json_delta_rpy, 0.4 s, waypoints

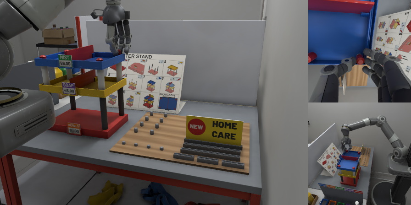R 668 -19 332, 6 -1 -100, 100 -1 6, 21, tips 0 -21 176, 30 19 177, 0 24 178, -30 20 177. Base. Camera -369 -525 491, 90 30 -33, 31 -95 -1

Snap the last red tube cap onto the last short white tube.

{"arm": {"position": {"x": 0.0, "y": 0.0, "z": -0.3}, "grip": 0.16, "thumb": {"thumb_x": 0.0, "thumb_y": -2.0, "thumb_z": 0.1}, "index": {"index_x": 0.0, "index_y": 1.4, "index_z": 0.3}, "middle": {"middle_x": 0.0, "middle_y": 1.5, "middle_z": 0.3}, "ring": {"ring_x": 0.0, "ring_y": 1.3, "ring_z": 0.0}}, "base": {"forward": 0.2, "left": 0.0, "turn_left": 0.0}}
